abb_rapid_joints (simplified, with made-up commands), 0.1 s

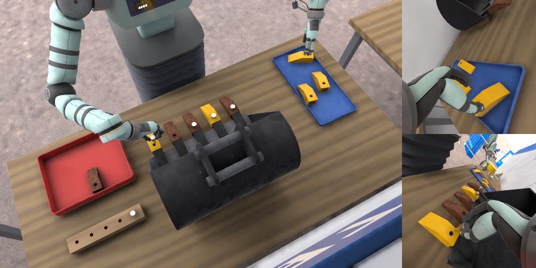R joints 25 39 -17 102 113 -109 -21, 408 -195 136, 0 0 -100, 0 100 0, 10, tips 12 27 104, 20 49 105, 5 50 105. L joints -19 100 -28 97 -22 24 84, 293 524 88, -1 0 -100, -88 47 0, 52, tips 13 -7 105, 18 -72 106, 4 -71 106. Torso joints 343. Base. Camera 895 -206 1051, -41 16 -90, 44 90 -4
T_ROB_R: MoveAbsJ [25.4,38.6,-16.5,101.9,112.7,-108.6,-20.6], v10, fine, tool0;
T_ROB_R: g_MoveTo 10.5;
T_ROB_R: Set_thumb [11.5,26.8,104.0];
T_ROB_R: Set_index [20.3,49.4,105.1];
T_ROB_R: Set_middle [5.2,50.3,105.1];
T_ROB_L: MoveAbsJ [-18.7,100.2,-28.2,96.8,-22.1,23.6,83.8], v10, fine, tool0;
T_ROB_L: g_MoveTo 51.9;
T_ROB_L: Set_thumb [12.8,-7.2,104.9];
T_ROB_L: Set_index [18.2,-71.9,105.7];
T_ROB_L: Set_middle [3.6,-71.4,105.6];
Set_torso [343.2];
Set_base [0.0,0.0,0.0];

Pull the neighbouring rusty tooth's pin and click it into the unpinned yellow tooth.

T_ROB_R: MoveAbsJ [24.7,38.5,-16.4,101.3,112.1,-108.4,-21.8], v80, fine, tool0;
T_ROB_R: g_MoveTo 0.0;
T_ROB_R: Set_thumb [12.7,35.0,102.1];
T_ROB_R: Set_index [19.4,45.3,104.2];
T_ROB_R: Set_middle [5.2,45.3,102.8];
T_ROB_L: g_MoveTo 52.6;
T_ROB_L: Set_index [18.2,-72.0,105.7];
T_ROB_L: Set_middle [3.7,-71.5,105.6];
Set_base [0.1,0.0,0.0];
